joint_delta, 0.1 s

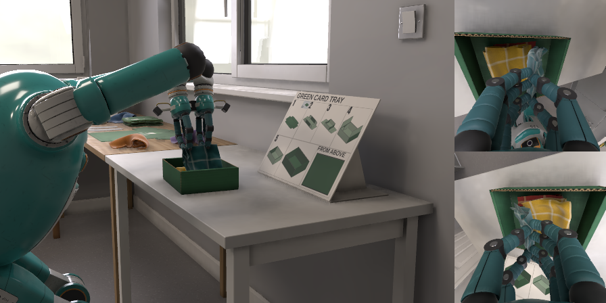R joints 145 29 -88 86 106 -103 -4, 474 26 120, 8 -34 -94, 2 94 -34, 0, tips 0 -7 145, 12 7 146, -12 5 147. L joints 127 58 -74 93 -67 79 -28, 532 26 121, -8 -35 -94, -2 -94 35, 0, tips 0 8 146, 12 -4 147, -12 -4 147. Torso joints 272. Base. Camera 8 -1454 365, 37 92 -17, 93 -37 -1

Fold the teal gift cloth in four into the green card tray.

R499493502494498503502500t500510495i500495498m500492497 L498507500504499502497500t500490496i500508497m500510495 B500500500
